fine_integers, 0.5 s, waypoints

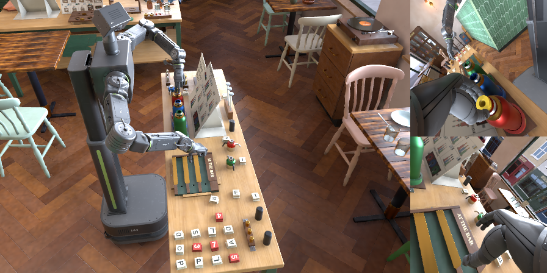R 411 -340 150, 0 1 -100, 87 49 1, 62, tips 13 2 105, 20 77 105, 5 77 105, -8 34 55, -18 33 50. L 352 180 213, -4 3 -100, 1 100 3, 23, tips 12 -19 104, 20 -54 106, 5 -54 105, -9 -35 47, -18 -35 43. Base. Camera 308 -1495 1312, 9 74 -66, 99 -13 -1
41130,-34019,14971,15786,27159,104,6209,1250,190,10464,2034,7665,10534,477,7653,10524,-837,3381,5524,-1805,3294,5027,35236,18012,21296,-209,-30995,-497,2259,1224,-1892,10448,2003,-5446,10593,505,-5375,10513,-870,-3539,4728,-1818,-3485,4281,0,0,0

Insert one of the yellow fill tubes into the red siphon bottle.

41112,-34047,14967,15785,27157,95,6266,1256,199,10466,2033,7683,10532,474,7670,10525,-843,3378,5445,-1782,3297,5041,35254,18020,20482,-188,-30981,-497,759,1382,-3261,10104,1847,-4450,10283,499,-4917,10334,-888,-3555,4715,-1783,-3487,4268,0,5,1
